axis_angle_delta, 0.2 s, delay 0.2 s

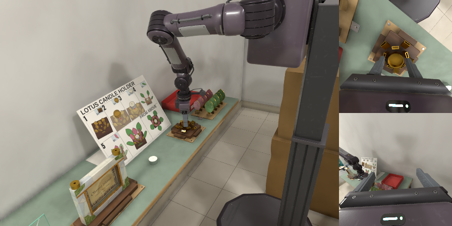R 311 -531 396, 81 57 -12, 56 -82 -13, 110. L 422 61 64, 0 0 -100, -47 88 0, 57. Base. Camera -143 982 713, 51 -71 -48, -84 -54 -9

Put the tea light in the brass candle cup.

right position: 0.0 0.0 0.0; rotation: -0.72 -0.69 0.01 0.1
left position: 0.1 2.9 2.7; rotation: -0.08 -0.11 0.99 17.9; gripper: 6.0
base: 0.0 0.0 0.0
